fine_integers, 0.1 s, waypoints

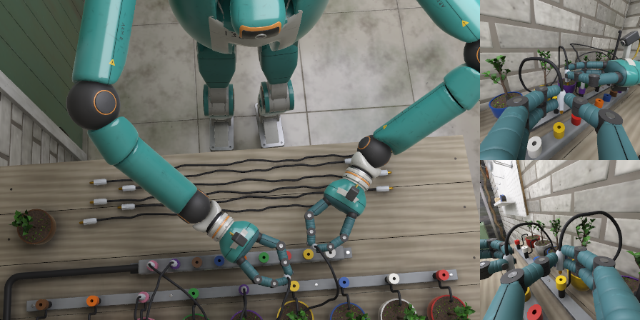R 656 16 132, 66 75 -8, 75 -66 0, 5, tips 0 -11 144, 12 10 147, -12 11 146. L 598 96 124, 79 -60 -9, -61 -79 -2, 5, tips 0 14 144, 12 -7 146, -12 -9 146. Base. Camera 706 -79 1221, -27 2 -96, 8 100 0
65643,1639,13223,-17880,-8160,-16597,471,0,-1113,14438,1152,990,14655,-1151,1147,14633,59752,9573,12364,19432,-6763,17804,474,0,1386,14406,1151,-730,14609,-1152,-866,14639,0,0,0

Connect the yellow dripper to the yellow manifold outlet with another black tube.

66759,3270,10589,-17113,-8401,-17233,0,0,2143,12351,1151,-1711,13160,-1152,-1551,13140,60139,9072,9543,18905,-6476,18841,0,0,-1214,13006,1152,1370,13509,-1151,1334,13439,-10,4,0
